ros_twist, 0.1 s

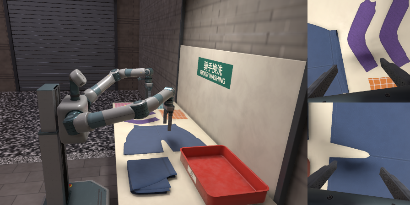R 713 -107 146, 0 0 -100, 1 100 0, 125. L 640 336 219, 0 0 -100, -1 100 0, 125. Base. Camera 304 -1551 775, 20 94 -29, 98 -19 4

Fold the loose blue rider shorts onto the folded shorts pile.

right_twist: {linear: {x: -0.110, y: -0.026, z: -0.009}, angular: {x: 0.00, y: 0.00, z: -0.49}}
right_gripper: {position: 0.119}
left_twist: {linear: {x: -0.027, y: -0.064, z: -0.007}, angular: {x: 0.00, y: 0.00, z: 0.49}}
left_gripper: {position: 0.119}
cmd_vel: {linear: {x: 0.000, y: 0.000}, angular: {z: 0.00}}
